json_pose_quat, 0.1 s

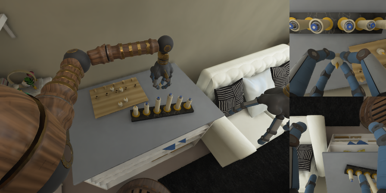R 584 -340 278, 1 -1 -100, 0 100 -1, 195, tips 0 -110 179, 109 0 179, 0 109 179, -109 0 179. L 705 164 194, 0 0 -100, -97 22 0, 26, tips 0 21 178, 22 0 179, 0 -24 178, -23 0 178. Base. Head 22 50. Camera 109 28 806, 59 24 -77, 37 -93 0
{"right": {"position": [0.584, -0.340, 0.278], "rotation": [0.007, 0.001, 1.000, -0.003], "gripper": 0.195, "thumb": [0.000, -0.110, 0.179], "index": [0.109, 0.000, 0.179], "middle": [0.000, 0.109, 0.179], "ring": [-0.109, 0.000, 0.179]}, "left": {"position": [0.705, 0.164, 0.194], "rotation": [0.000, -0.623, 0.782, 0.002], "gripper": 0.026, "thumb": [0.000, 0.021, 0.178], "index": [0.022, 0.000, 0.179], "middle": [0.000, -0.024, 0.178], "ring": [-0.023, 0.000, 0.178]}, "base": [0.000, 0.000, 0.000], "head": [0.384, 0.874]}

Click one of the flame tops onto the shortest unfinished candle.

{"left": {"position": [0.712, 0.114, 0.212], "rotation": [0.000, -0.623, 0.782, 0.000], "gripper": 0.011, "thumb": [0.000, 0.009, 0.171], "index": [0.004, 0.000, 0.168], "middle": [0.000, -0.007, 0.169], "ring": [-0.004, 0.000, 0.168]}}
